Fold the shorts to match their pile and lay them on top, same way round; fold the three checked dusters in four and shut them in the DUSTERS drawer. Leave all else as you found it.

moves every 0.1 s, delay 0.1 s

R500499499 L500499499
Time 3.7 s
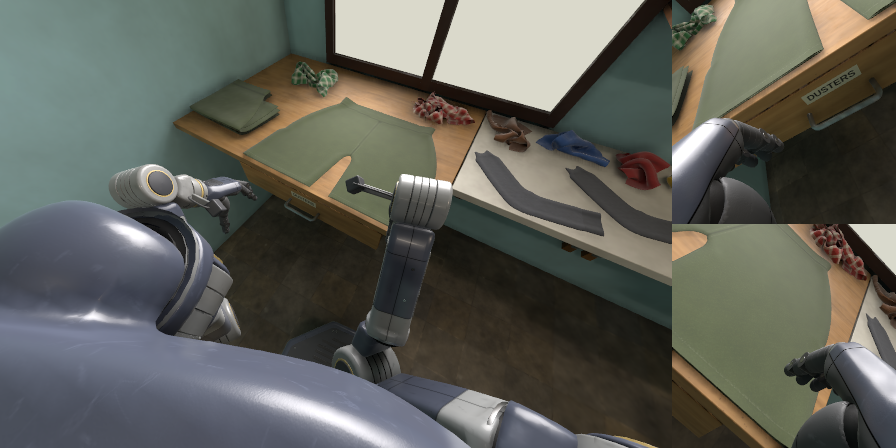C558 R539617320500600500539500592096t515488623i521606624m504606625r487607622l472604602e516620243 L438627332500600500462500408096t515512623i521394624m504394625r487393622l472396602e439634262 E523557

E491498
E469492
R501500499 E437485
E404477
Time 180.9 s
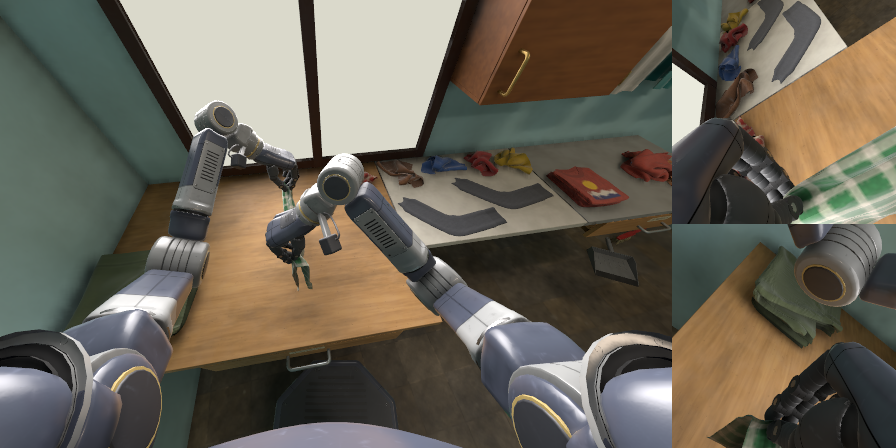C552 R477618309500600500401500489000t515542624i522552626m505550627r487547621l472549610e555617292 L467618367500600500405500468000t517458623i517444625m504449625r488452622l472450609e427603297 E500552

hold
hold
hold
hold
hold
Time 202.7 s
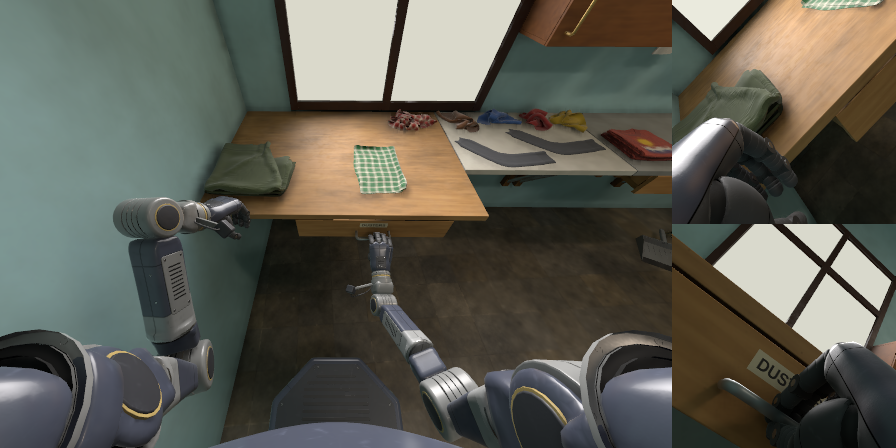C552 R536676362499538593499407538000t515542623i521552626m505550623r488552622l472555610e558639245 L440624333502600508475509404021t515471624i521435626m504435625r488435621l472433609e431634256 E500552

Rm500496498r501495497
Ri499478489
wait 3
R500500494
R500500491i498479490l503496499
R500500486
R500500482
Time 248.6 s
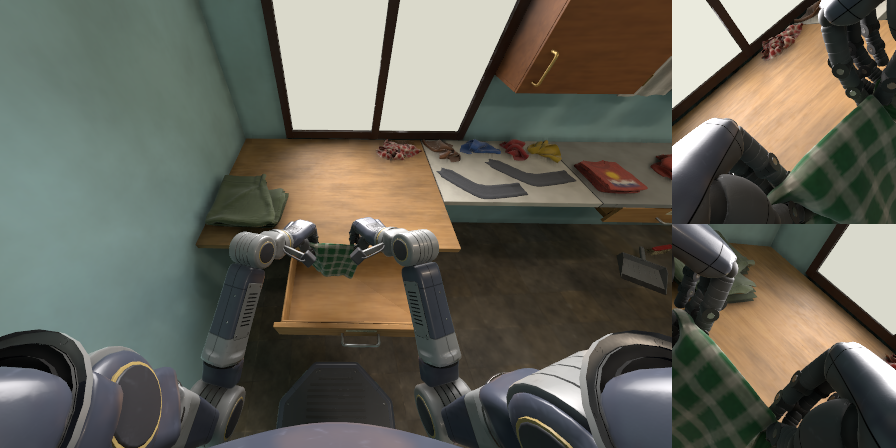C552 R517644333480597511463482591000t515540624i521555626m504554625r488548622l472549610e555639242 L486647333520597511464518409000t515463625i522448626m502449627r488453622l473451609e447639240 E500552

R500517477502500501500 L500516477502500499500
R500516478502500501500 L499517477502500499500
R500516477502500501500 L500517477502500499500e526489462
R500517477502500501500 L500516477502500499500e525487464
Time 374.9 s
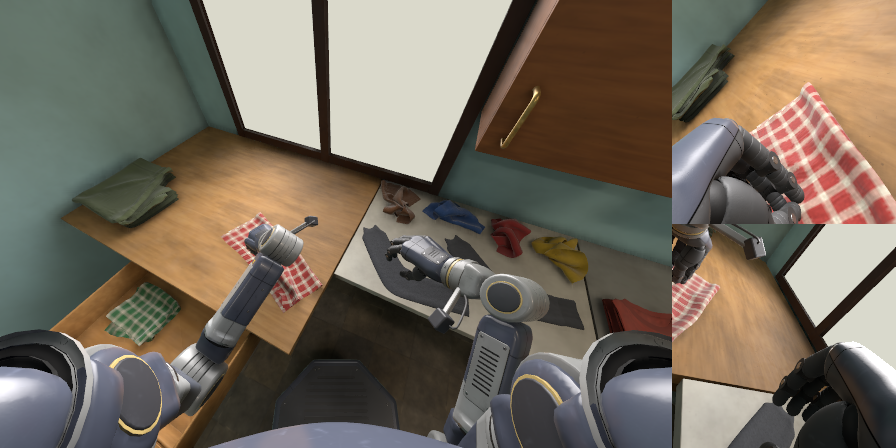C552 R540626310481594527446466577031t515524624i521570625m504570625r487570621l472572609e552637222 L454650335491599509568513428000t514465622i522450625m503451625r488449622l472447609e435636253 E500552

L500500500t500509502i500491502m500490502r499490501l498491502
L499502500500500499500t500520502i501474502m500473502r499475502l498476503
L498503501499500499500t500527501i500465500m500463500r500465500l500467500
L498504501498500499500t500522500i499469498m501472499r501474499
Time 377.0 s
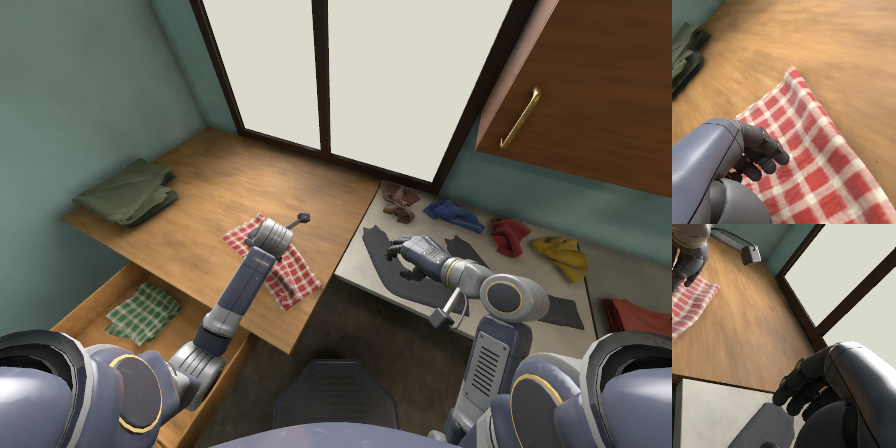C552 R540626310481594527446466577031t515524624i521570625m504570625r487570621l472572609e552637222 L452657338499600501569501427070t514496624i521410626m504411625r488410622l473410609e434635254 E500552

L500510499
L500511499
L500508499500500500500
L500506499
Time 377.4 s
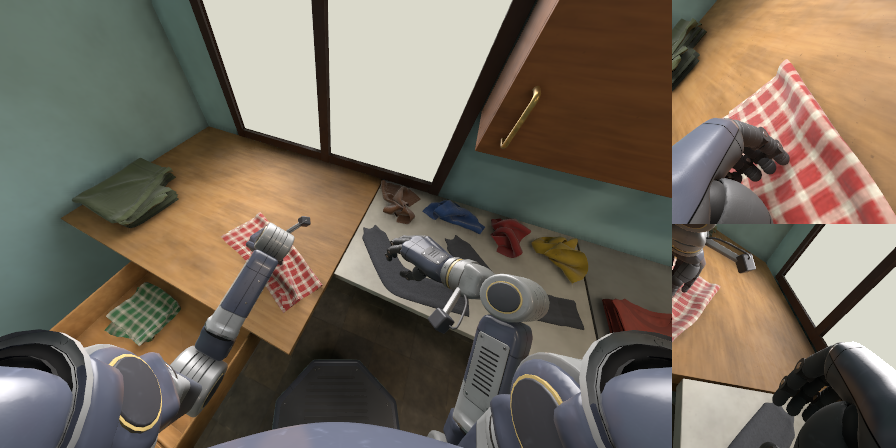C552 R540626310481594527446466577031t515524624i521570625m504570625r487570621l472572609e552637222 L452662338499600501569501427070t514496624i521410626m504411625r488410622l473410609e435636252 E500552

L500505499
L500504499
L500503499
L500504499t501500500
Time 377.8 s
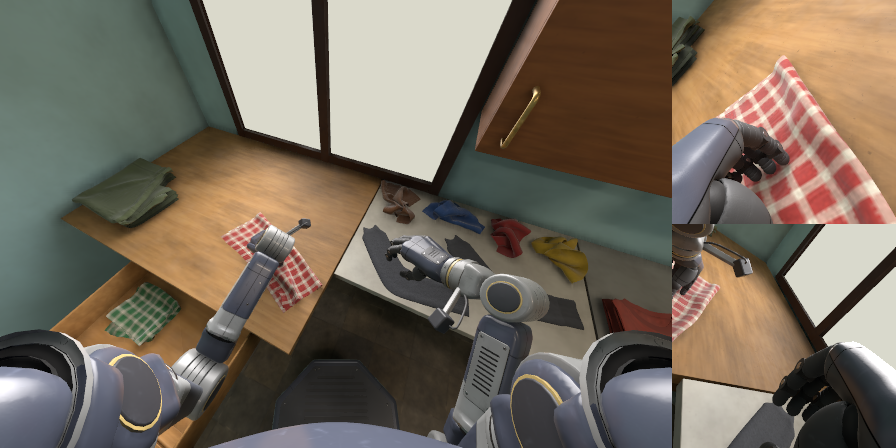C552 R540626310481594527446466577031t515524624i521570625m504570625r487570621l472572609e552637222 L451663338499600501569501427071t514496624i521411626m504411625r488410622l473410609e436636251 E500552

hold
Li499500499
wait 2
L501504499t501495500i500505500m499504500r500503500l499503500
Lt501487500i500513500m500512500r500511500l499511500
Li501514500r500511500
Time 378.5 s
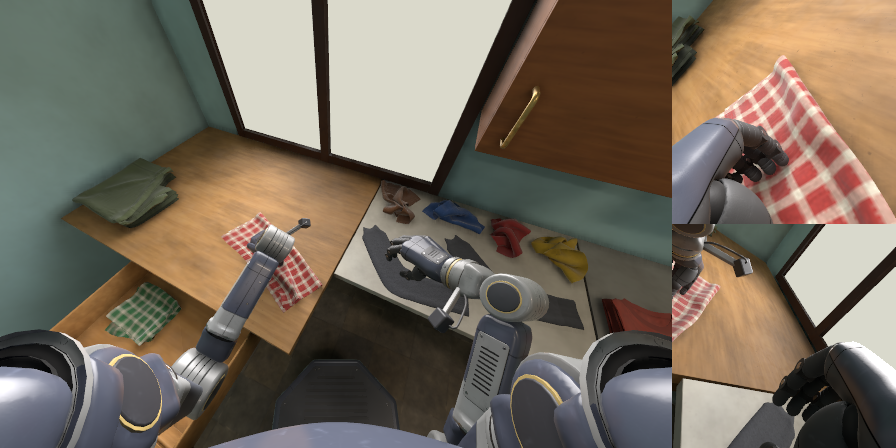C552 R540626310481594527446466577031t515524624i521570625m504570625r487570621l472572609e552637222 L451663339499600501569501427069t514496624i521413625m504412625r488412622l473413610e436636252 E500552

Lt501487500i500512500m500512500r500512500
Lt501487500i500505500m500504500r500505500l500501499
Li500503500m500504500r500505500l500503500
Lt501493500i500503500m500501500r500505500l500506500
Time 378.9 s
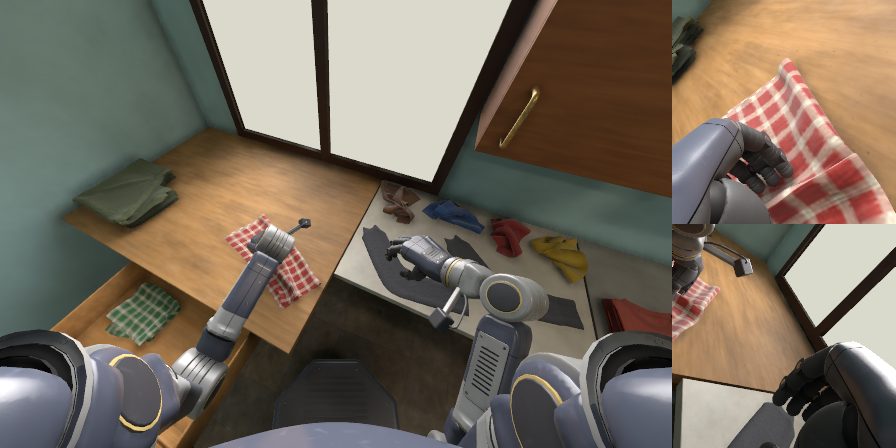C552 R540626310481594527446466577031t515524624i521570625m504570625r487570621l472572609e552637222 L452663339500600501568501427047t514487624i521425625m504424625r488424622l472421609e435636252 E500552

L499505499t502479496i500512498m500506499r500506500l500507500
Lt504465491i500519496m500510498r500505500l500505500
Lt504466490i500519495m500510498r500505500l500504500
Lt502483495i500512497m500508499r500507500l500506500
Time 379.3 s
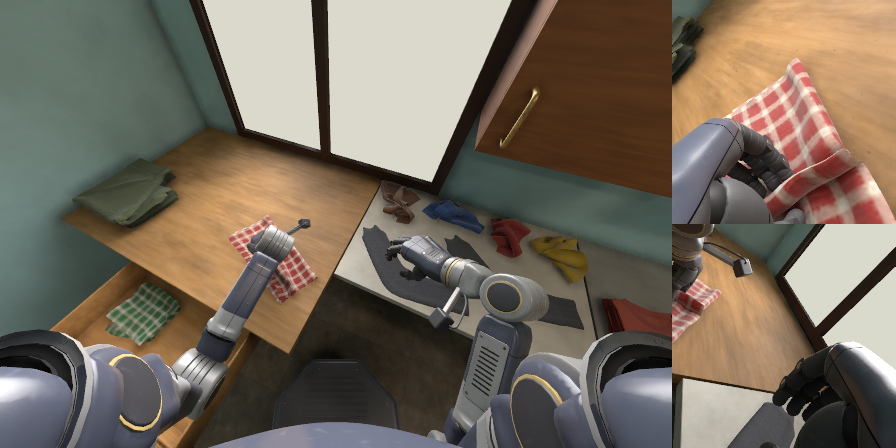C552 R540626310481594527446466577031t515524624i521570625m504570625r487570621l472572609e552637222 L451664339499600501569501427012t516462620i521438623m504433623r488430622l472429609e436636252 E500552

Lt500501502i500505500m500505501r500508500l500508500
Lt499506503i500503501m500503501r500507500l500507500
Lt499507503m500503501r500505499l501506500
Lt499506503i500501501m500503501r500505499l501505500
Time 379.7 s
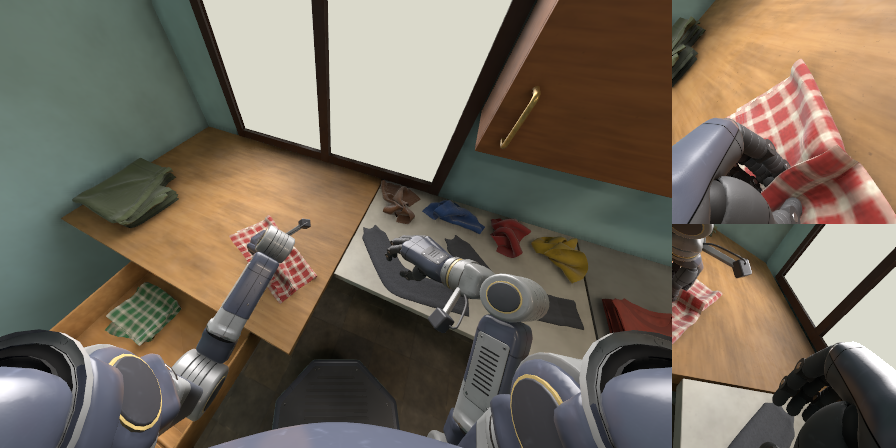C552 R540626310481594527446466577031t515524624i521570625m504570625r487570621l472572609e552637222 L451664339499600501569502427008t517462621i521441624m504437624r488439622l472437609e436636251 E500552

Lt499506502i500500501m500502501
Lt499505502r500503500l500503500
Li500500501m500501501r500502500l500502500
Lr500502500l500502500
Lt500503501
Lm500501500r500502500l500502500
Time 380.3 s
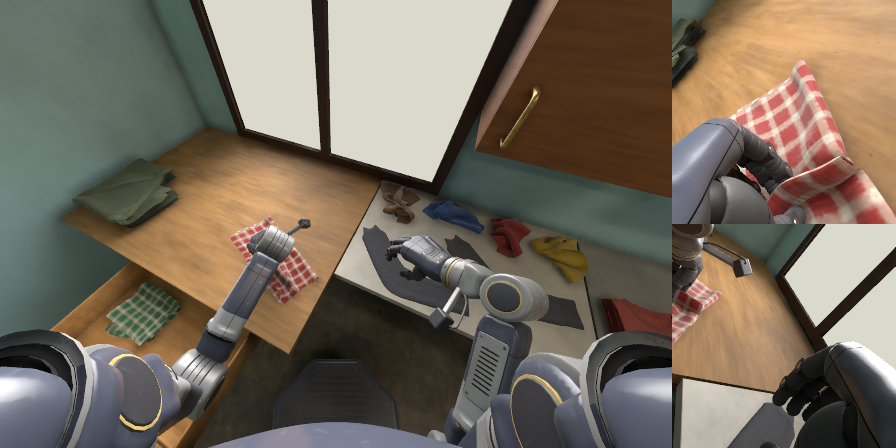C552 R540626310481594527446466577031t515524624i521570625m504570625r487570621l472572609e552637222 L451663339499600502569502427011t515468623i521443625m504439625r488445621l473443609e436636251 E500552

hold
Lt500503501
hold
Lt500500501i500501500m500502500
Lt501489497i500507498m500505499
Lt502476491i499514495m500508497r500501500
L501505498t504467484i499518492m500511496r500502500l500501500
Li499517492l500502500
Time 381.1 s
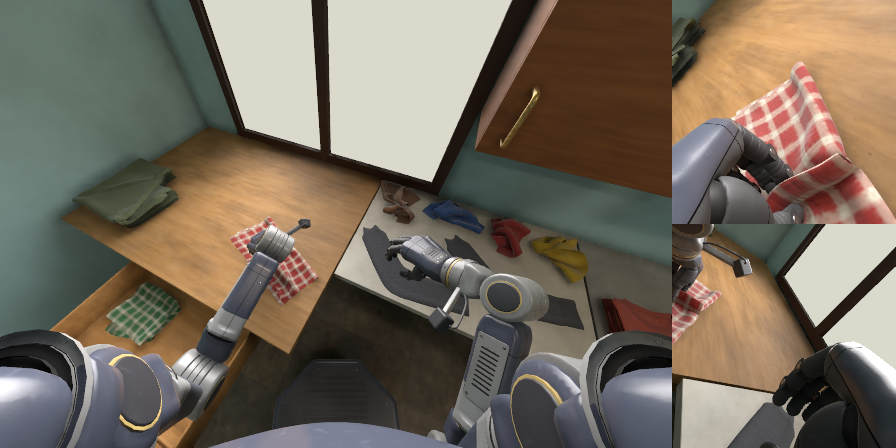C552 R540626310481594527446466577031t515524624i521570625m504570625r487570621l472572609e552637222 L451663339499600501569502427004t515463622i521446624m504443624r488446621l473444609e436636251 E500552

Li498518492r500503500
Lt503471486i495517493m501509497l500503500
Lt503471485r500503500
Lt504470485i495518492m501511496r500503500l500503500
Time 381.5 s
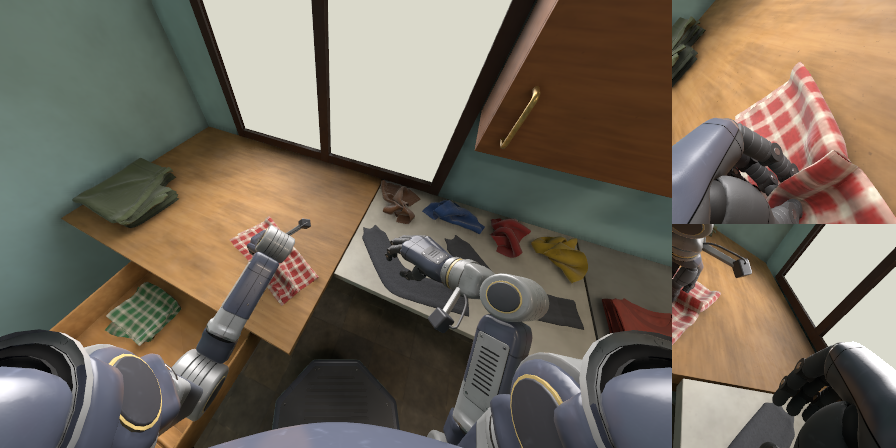C552 R540626310481594527446466577031t515524624i521570625m504570625r487570621l472572609e552637222 L451663339499600501569502427000t515461622i524447624m504445624r487448622l472446609e436636251 E500552

Li497519492r500503500
Lt505469484l500502500
L500503498t505468484i498520491m501511495r500503499
L500497497l500501500
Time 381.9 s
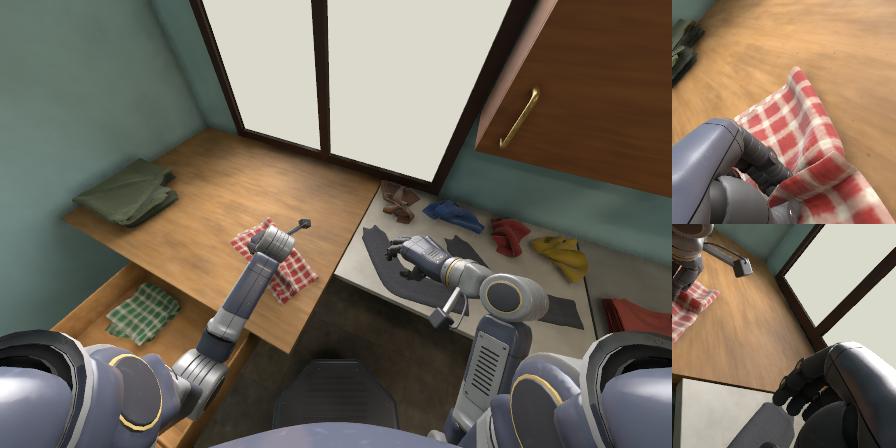C552 R540626310481594527446466577031t515524624i521570625m504570625r487570621l472572609e552637222 L451663339499600502568502427000t514461622i520447625m504446625r487450622l472449609e436636251 E500552

L500491497i500521490
L500485499500500501500t506468483i500522490m500511495l500501500
L500483499501500501500
L500483499t505467483m500512495e494496509
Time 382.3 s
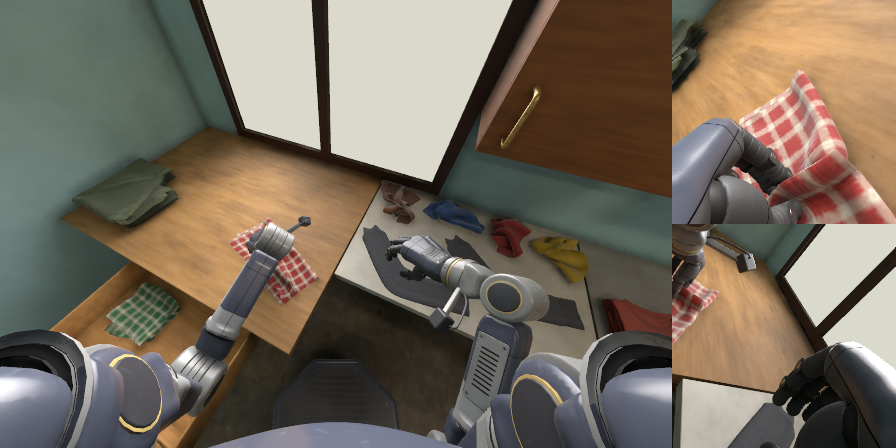C552 R540626310481594527445466577031t515524624i521570625m504570625r487570621l472572609e552637222 L452660338498600501568502427000t515461623i521447626m505446625r487451622l472450609e435636253 E500552

L500484499e493496511
L500484499i498522490
L501484499501500501500
L500483499t505466482m501512494
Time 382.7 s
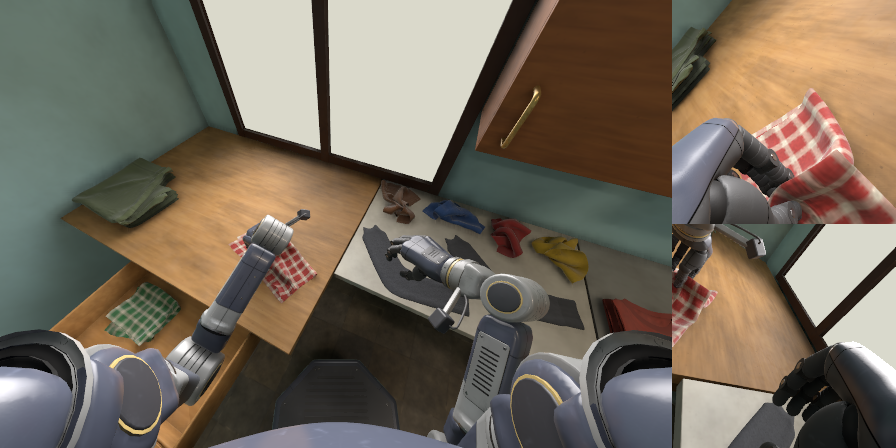C552 R540626310481594527446466577031t515524624i521570625m504570625r487570621l472572609e552637222 L452652338498600502569502427000t514462623i521447626m504447626r487452622l472451609e433634257 E500552

L500485499t506465482i498522489
Lm500512494
L500498499
hold
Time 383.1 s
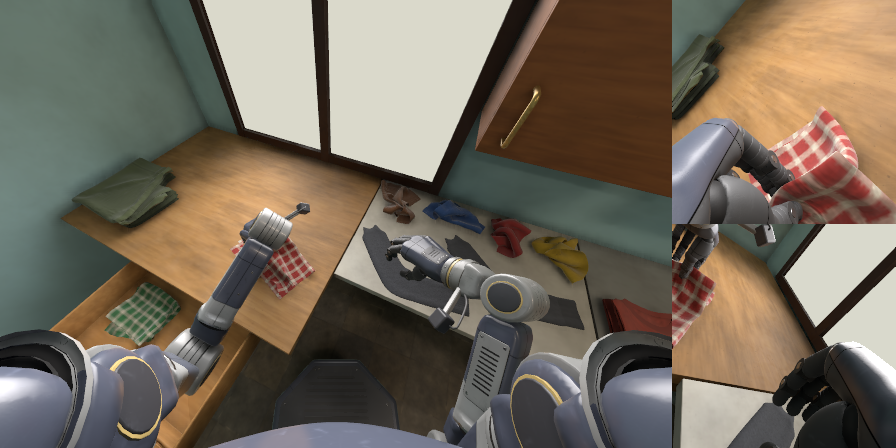C552 R540626310481594527446466577031t515524624i521570625m504570625r487570621l472572609e552637222 L452647338497600502569504427000t515462623i522448626m506447626r487452622l472451609e432633260 E500552

hold
Li497523489
hold
L501498500
L501495499t506464481
L500490499
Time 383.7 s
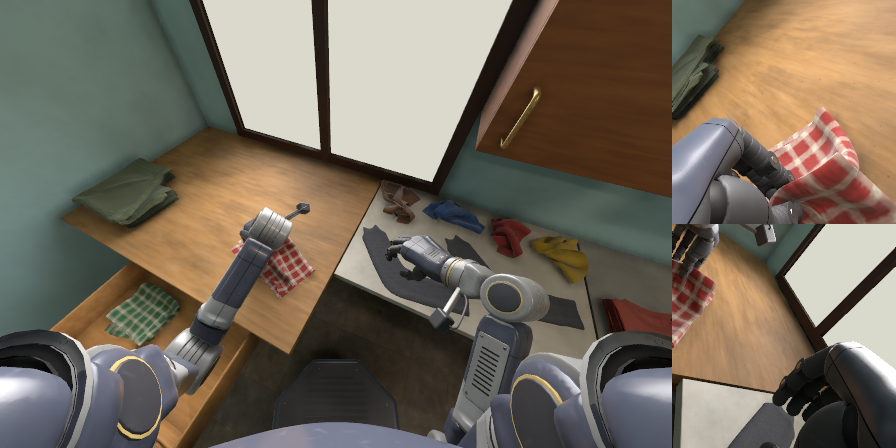C552 R540626310481594527446466577031t515524624i521570625m504570625r487570621l472572609e552637222 L452647338497600502569504427000t514462624i521448626m503447626r487452622l472451609e432633260 E500552

L500485499501500501500
L500482499m502513494
L500480499
L500480499
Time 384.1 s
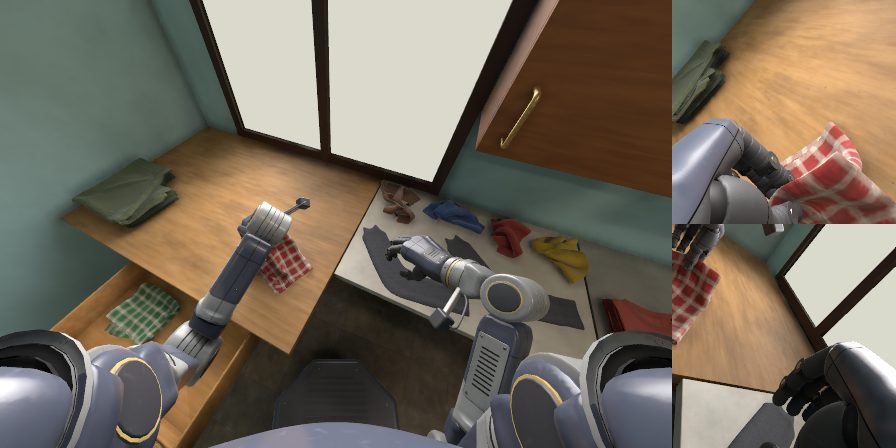C552 R540626310481594527446466577031t515524624i521570625m504570625r487570621l472572609e552637222 L452641338496600503568505427000t514462624i521448626m504447626r487452622l472451609e431632264 E500552

L500481499
L500481499501500501500e495491515
L501480500e502494513
L501479500501500500500e526504505
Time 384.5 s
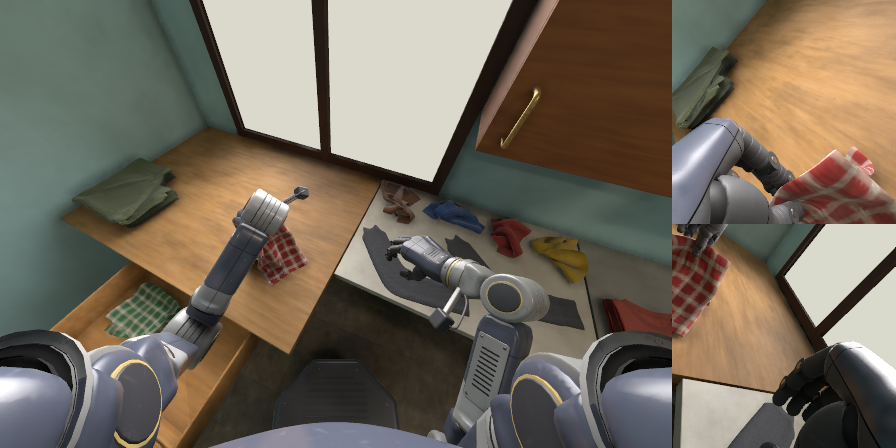C552 R540626309481594527446466577031t515524624i521570625m504570625r487570621l472572609e552637222 L452632338496600504568506427000t515462624i521448626m508448626r487452622l472451609e429628270 E500552

L501480499e543510499
L500481498500500501500e545508499
L499481498e540503502
L499483499e534500503
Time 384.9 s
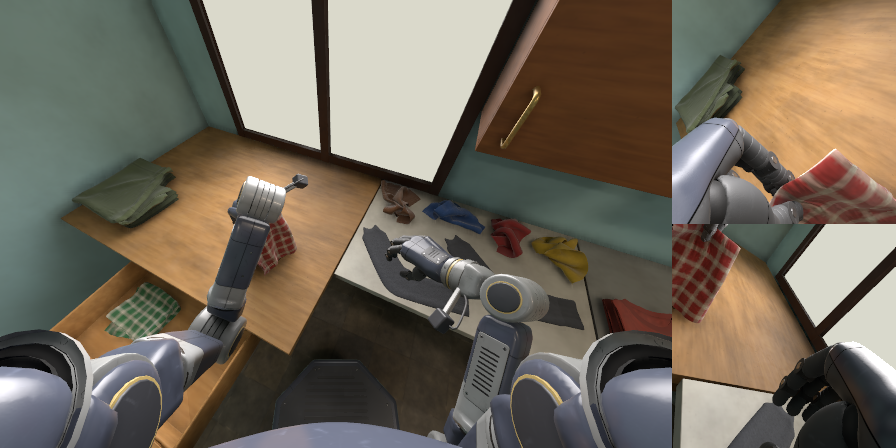C552 R540626309481594527446466577031t515524624i521570625m504570625r487570621l472572609e552637221 L452623338496600505568506427000t515462624i521448626m508448626r487452622l472451609e444631272 E500552

L500486499e525498504
L500490499e516498503
Le508499501
L500498499501500501500
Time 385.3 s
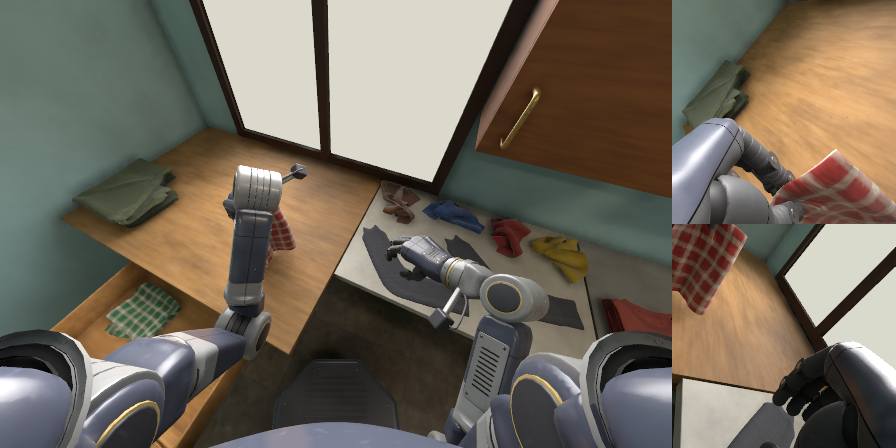C552 R540626309481594527446466577031t515524624i521570625m504570625r487570621l472572609e552637221 L452617338495600504568507427000t515462624i521448626m508448626r487452622l472451609e456630273 E500552

hold
hold
hold
hold
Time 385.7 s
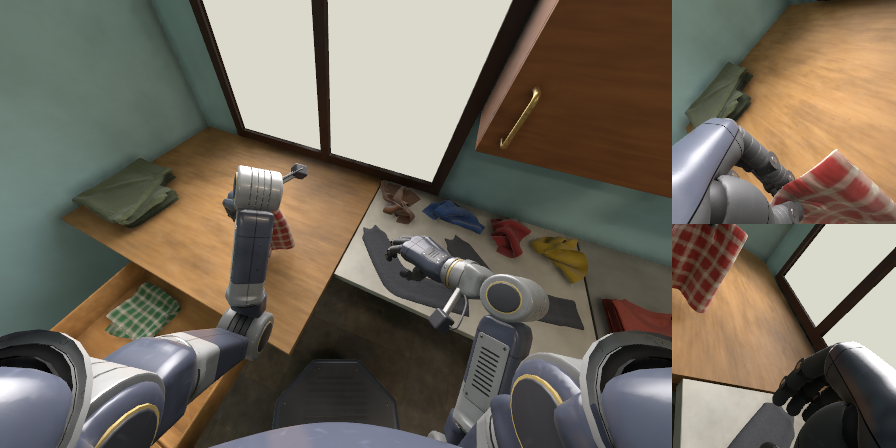C552 R540626309481594527446466577031t515524624i521570625m504570625r487570621l472572609e552637221 L452617338494600505568508427000t515462624i521448626m508448626r487452622l472451609e456630273 E500552

hold
hold
hold
hold
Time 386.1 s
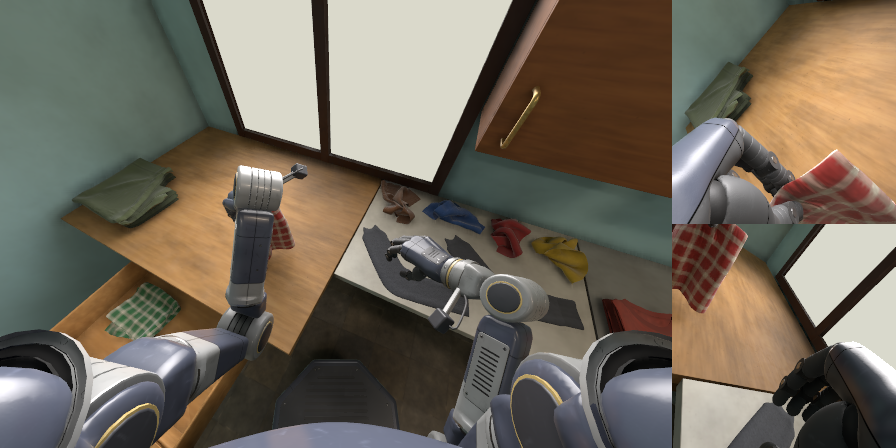C552 R540626309481594527446466577031t515524624i521570625m504570625r487570621l472572609e552637221 L452617338494600505568508427000t515462624i521448626m508448626r487452622l472451609e456630273 E500552

hold
hold
hold
hold
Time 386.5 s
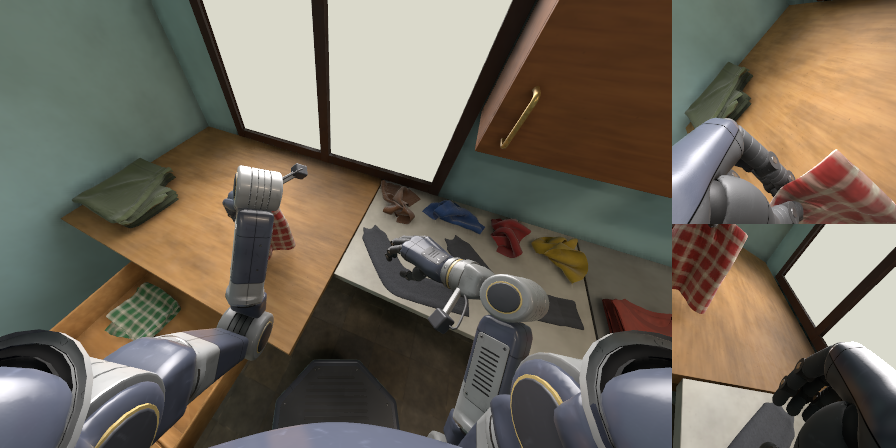C552 R540626309481594527446466577031t515524624i521570625m504570625r487570621l472572609e552637221 L452617338494600505568508427000t515462624i521448626m508448626r487452622l472451609e456630273 E500552

hold
hold
hold
B497502505
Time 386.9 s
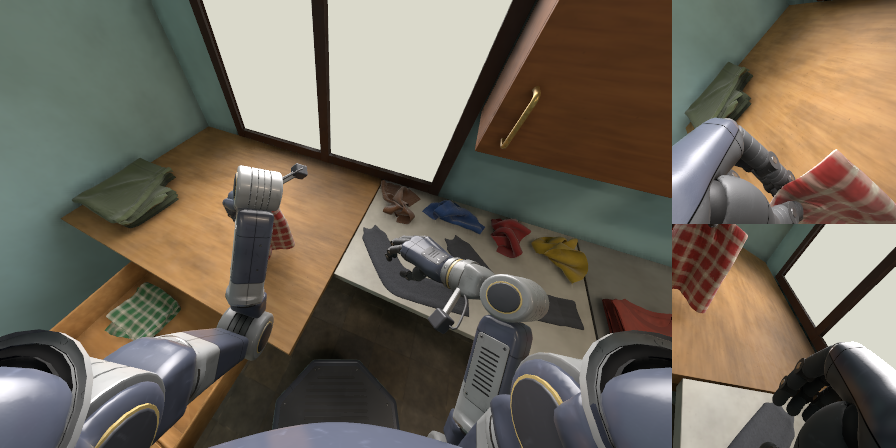C552 R540626309481594527446466577031t515524624i521570625m504570625r487570621l472572609e552637221 L452617338494600505568508427000t515462624i521448626m508448626r487452622l472451609e456630273 E500552

B489508518
B478515535
B468520550
B461524560
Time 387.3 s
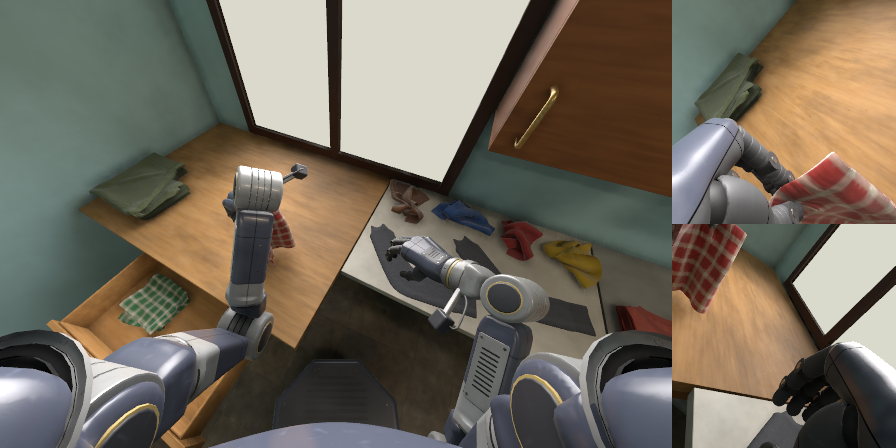C553 R539627309480594527446466577031t515524624i521570625m504570625r487570621l472572609e550636219 L451617337494600505568508427000t515462624i521448626m508447626r487452622l472451609e455630271 E500552

L498499497 B458526564
B460526563
B464523557
B471518546
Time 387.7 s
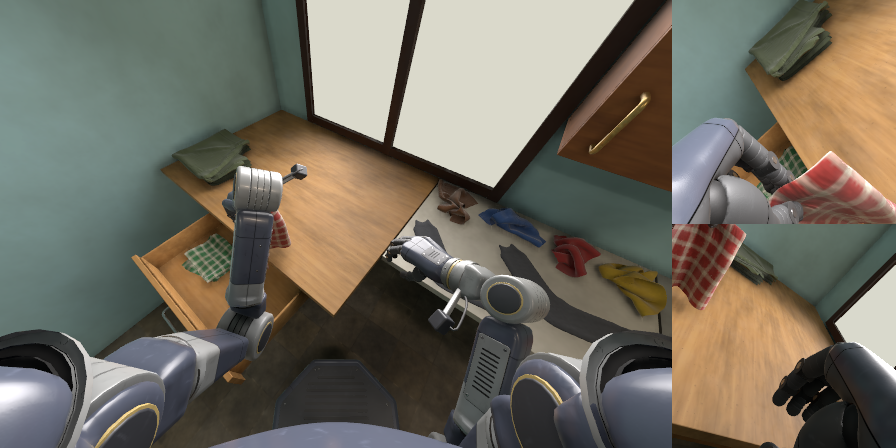C552 R540626309481594528445466577031t515524624i521570625m504570625r487570621l472572609e552637222 L452617338495600505568508427000t515462624i521448626m508447626r487452622l472451609e457631274 E500552

B480512531
B491506515
hold
R502501502
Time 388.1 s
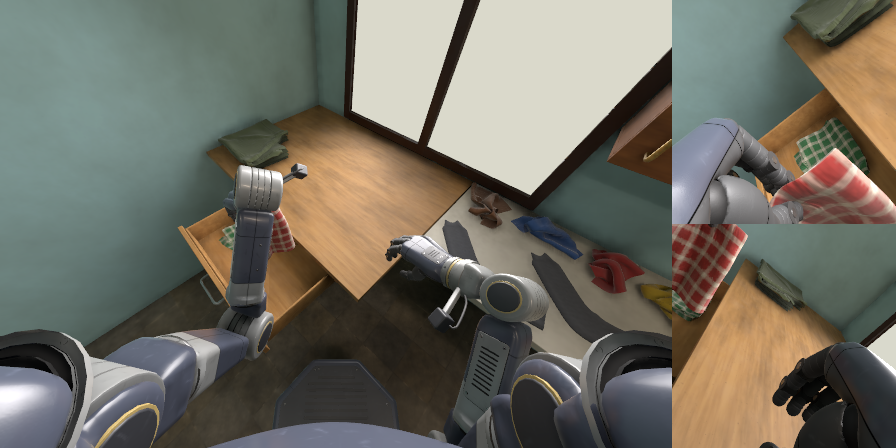C552 R541626310481594528445466577031t515524624i521570625m504570625r487570621l472572609e553637223 L452617339495600506568508427000t515462624i521448626m508447626r487452622l472451609e457631275 E500552

hold
hold
hold
hold
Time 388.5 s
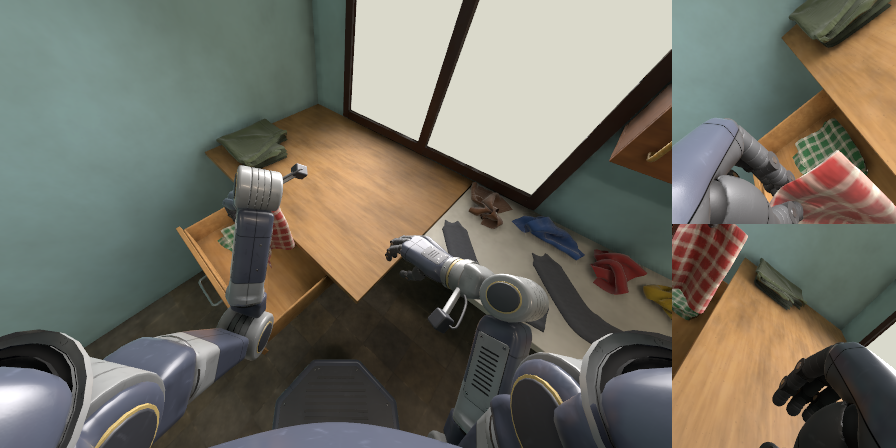C552 R540627309480594527445466577031t515524624i521570625m504570625r487570621l472572609e551637221 L452617338494600505568508427000t515462624i521448626m508447626r487452622l472451609e456630273 E500552

hold
hold
hold
hold
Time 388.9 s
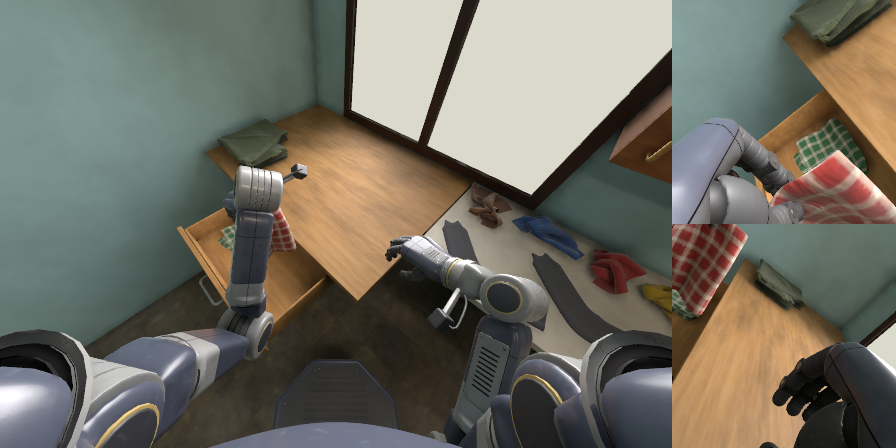C552 R540626309481594527446466577031t515524624i521570625m504570625r487570621l472572609e552637221 L452617338494600505568508427000t515462624i521448626m508447626r487452622l472451609e456630273 E500552

hold
hold
hold
hold
